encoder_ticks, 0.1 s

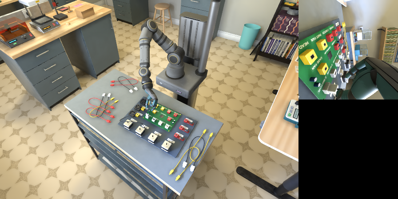R joints 78 44 81 129 47 11 -153, 484 92 933, 63 9 -77, 9 98 19, 20, tips 13 17 104, 13 61 105, 5 37 62. Torso joints 511. Base. Camera 1009 553 1758, -51 -45 -73, -62 78 -5
2930,2543,2967,3519,2581,2178,311,20,13,17,104,13,61,105,5,37,62,511,0,0,2048

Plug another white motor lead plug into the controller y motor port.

2958,2389,3026,3499,2615,2261,468,19,13,17,104,13,62,105,5,37,62,510,0,0,2048
